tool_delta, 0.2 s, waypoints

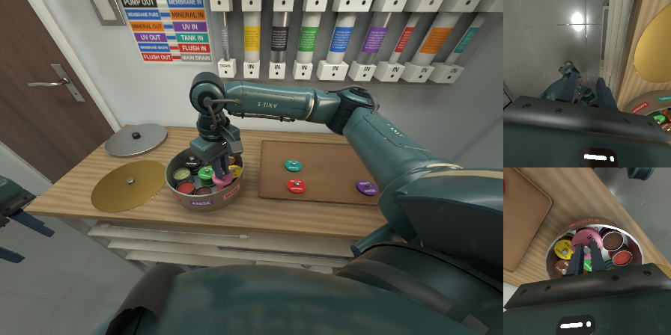R -80 327 318, 0 100 0, -65 0 -76, 14. L -393 302 119, 1 100 0, 32 0 95, 36. Base. Head -26 44. Camera 1252, 0 70 72, 100 0 0

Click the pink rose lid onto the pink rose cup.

R500500525500500500494 L500500500 B500500500
